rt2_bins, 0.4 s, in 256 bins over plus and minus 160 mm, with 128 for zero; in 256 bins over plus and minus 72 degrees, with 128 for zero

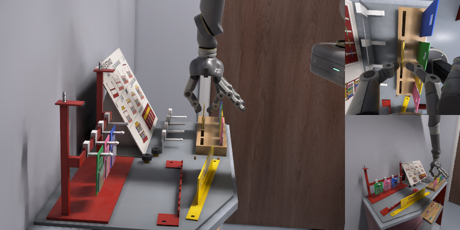R 360 -427 116, -2 -8 -100, -97 24 0, 16, tips 0 -21 176, 30 125 157, 0 19 178, -30 125 157. Base. Camera 775 1270 564, -17 -95 -27, -99 17 4

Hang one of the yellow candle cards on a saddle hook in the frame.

0 128 128 128 128 128 128 254 128 133 128 128 128 128 128 123 128 128 128 128 128 128 128
